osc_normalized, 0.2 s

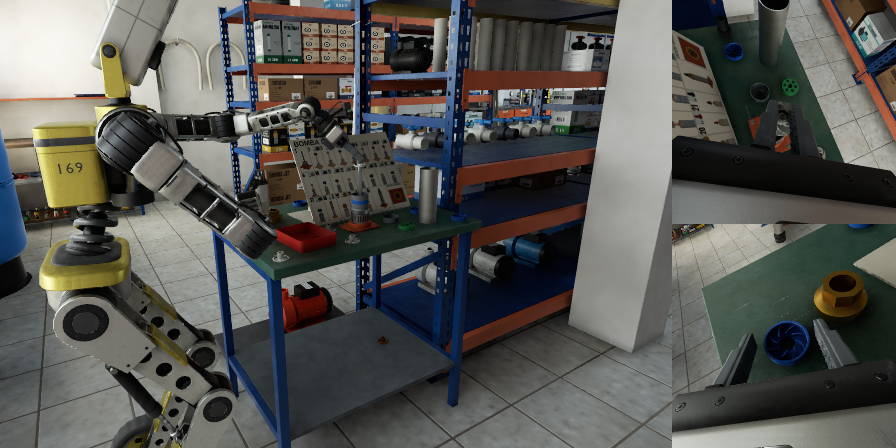R 366 250 23, 22 84 -50, 97 -26 0, 68. L 674 84 225, 66 -29 -70, -40 -92 0, 15. Base. Camera 50 -1095 426, 40 87 -30, 91 -42 -2

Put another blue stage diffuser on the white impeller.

[-0.002, -0.003, -0.011, 0.000, 0.000, 0.000, 0.11, 0.004, -0.002, -0.072, 0.000, 0.000, 0.000, 0.84, 0.000, 0.000, 0.000]
